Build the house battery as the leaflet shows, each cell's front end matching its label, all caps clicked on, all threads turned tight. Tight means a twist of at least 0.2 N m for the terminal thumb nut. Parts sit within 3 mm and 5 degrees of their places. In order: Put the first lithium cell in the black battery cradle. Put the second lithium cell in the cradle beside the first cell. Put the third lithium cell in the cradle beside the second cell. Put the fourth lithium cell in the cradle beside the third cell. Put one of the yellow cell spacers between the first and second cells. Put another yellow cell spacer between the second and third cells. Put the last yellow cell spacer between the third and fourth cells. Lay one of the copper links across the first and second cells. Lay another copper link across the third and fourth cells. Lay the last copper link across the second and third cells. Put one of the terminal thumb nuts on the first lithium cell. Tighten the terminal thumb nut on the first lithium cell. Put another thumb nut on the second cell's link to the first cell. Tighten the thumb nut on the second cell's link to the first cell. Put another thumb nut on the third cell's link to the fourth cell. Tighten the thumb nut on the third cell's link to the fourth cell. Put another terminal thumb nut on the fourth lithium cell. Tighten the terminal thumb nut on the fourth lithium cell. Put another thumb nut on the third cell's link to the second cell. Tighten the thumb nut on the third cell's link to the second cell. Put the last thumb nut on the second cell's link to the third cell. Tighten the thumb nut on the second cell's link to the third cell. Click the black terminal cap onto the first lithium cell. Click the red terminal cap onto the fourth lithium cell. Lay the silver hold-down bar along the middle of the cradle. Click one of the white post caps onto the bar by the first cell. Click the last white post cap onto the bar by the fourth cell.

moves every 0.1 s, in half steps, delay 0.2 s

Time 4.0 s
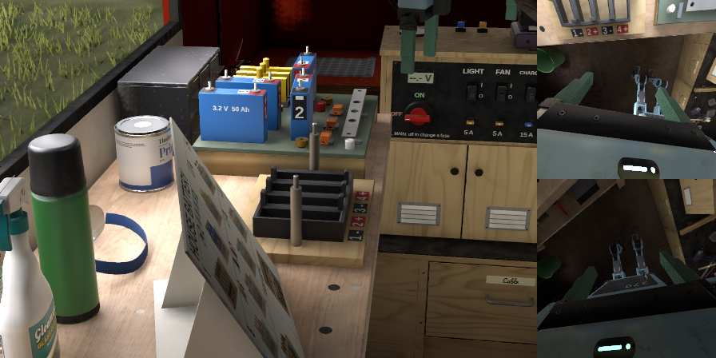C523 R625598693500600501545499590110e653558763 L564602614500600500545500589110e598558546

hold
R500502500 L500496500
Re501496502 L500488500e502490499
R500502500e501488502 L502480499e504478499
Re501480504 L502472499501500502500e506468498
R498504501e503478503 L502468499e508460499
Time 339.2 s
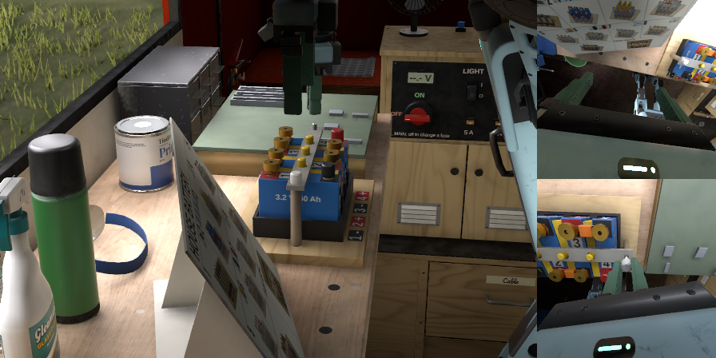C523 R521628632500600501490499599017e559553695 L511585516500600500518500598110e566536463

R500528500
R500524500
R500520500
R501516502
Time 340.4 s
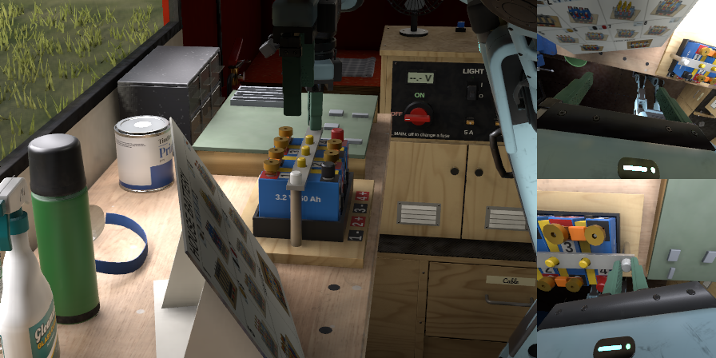C523 R521635632499600501490499599017e557556696 L510585515501600500518500598110e566537463

hold
R501498502
hold
R502498499
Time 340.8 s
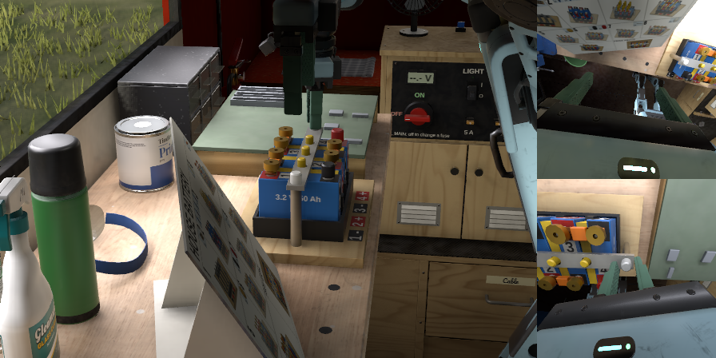C523 R521634632499600501490499599028e557556696 L511585515500600500518500598110e566537463

R502488499
R502472499
R503448501
R508426502e524462503
R531418506
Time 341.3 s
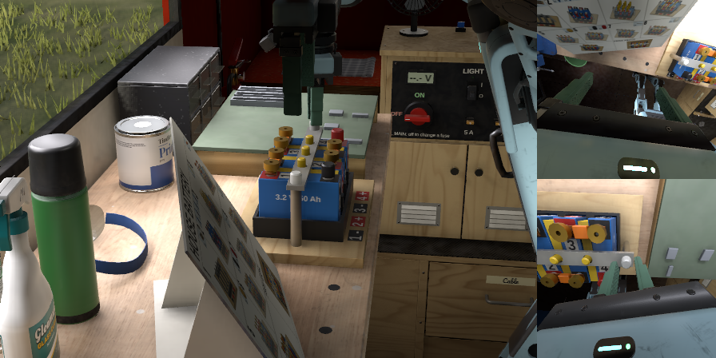C523 R521632632499600501490499599028e558555696 L511585515501600500518500598110e566537463

R553418510500500500540
R577434515500500500540
R587446516500500500540
R587456516502500499529e558476530
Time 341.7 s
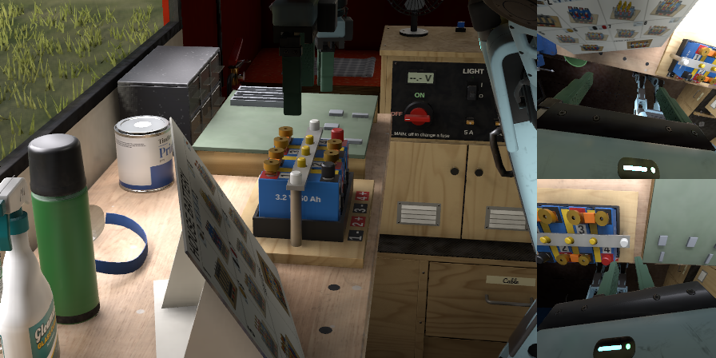C523 R527615633499600501490499599036e565547699 L511585515501600500518500598110e566536463

R578462514e549486528
R559472511e528508526
R536482508
R515492503
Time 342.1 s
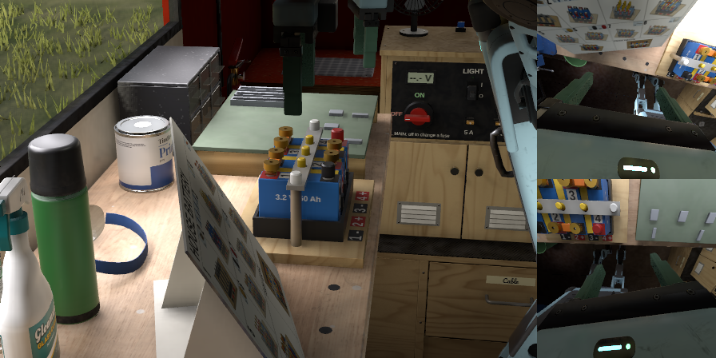C523 R545604636498600501490499599080e577543706 L511585516501600500518500598110e566537463

R504498500
hold
hold
hold
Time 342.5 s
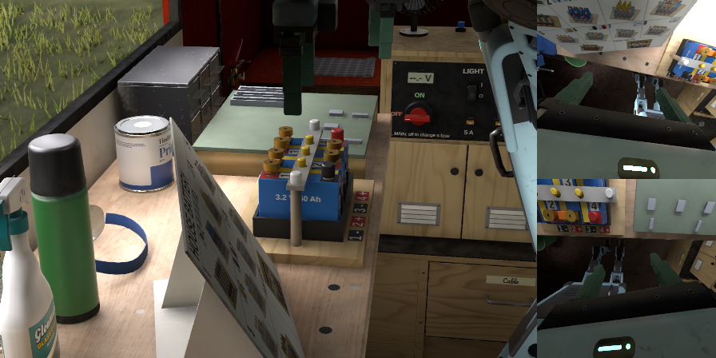C523 R550602637499600501490499599080e579544708 L511585516501600500518500598110e566536463

hold
hold
R500500500
hold
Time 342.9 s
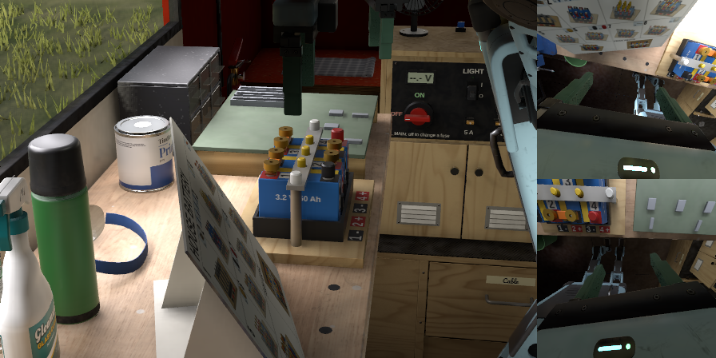C523 R550602637499600501490499599080e579544708 L511585516501600500518500598110e566536463

hold
hold
hold
hold
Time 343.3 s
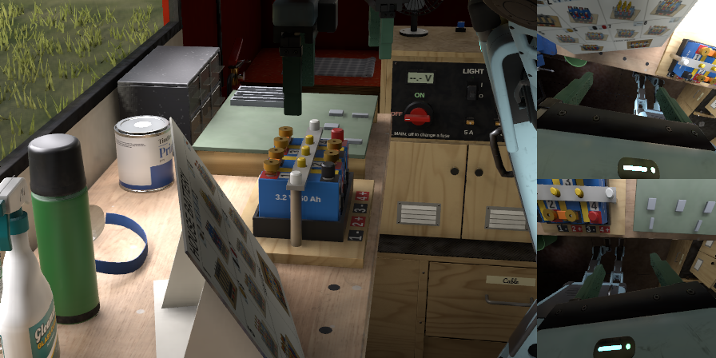C523 R550602637499600501490499599080e579544708 L511585515501600500518500598110e566536463

done
